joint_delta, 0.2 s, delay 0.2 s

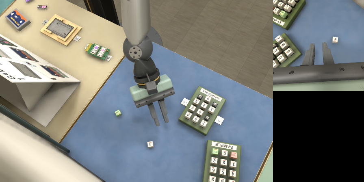R joints 34 44 -16 100 -69 -15 -111, 530 -468 75, 52 -39 -76, -60 -80 0, 16. Torso joints 510. Base. Camera 673 -671 822, -31 29 -90, 83 54 -11

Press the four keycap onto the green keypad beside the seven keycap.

R473555448454604549535500 B500500500
